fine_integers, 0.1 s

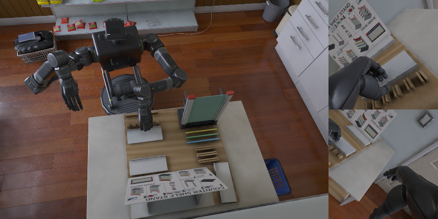R 472 -283 1034, 0 0 -100, 100 0 0, 96, tips 15 -12 123, 21 106 124, 4 106 125, -13 107 122, -28 104 102. L 646 7 865, 15 -3 -99, -97 17 -16, 16, tips 15 -32 124, 21 -62 126, 4 -62 125, -12 -63 122, -28 -65 109. Base. Camera 1142 -81 1981, -44 19 -88, 32 95 4
47176,-28280,103412,22207,22205,63,9600,1496,-1205,12306,2111,10565,12424,395,10633,12532,-1254,10669,12162,-2814,10436,10223,64630,666,86451,-19515,23249,-1819,1564,1495,-3159,12432,2107,-6208,12561,406,-6239,12534,-1240,-6307,12203,-2775,-6497,10935,0,0,0

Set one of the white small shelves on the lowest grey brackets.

47175,-28277,103414,22206,22206,48,9600,1492,-1200,12307,2112,10562,12425,393,10631,12533,-1256,10666,12164,-2816,10434,10224,64879,598,85419,-19507,23245,-1835,1598,1542,-3175,12456,2110,-6225,12566,407,-6256,12586,-1242,-6302,12205,-2767,-6490,10934,-10,-15,-3
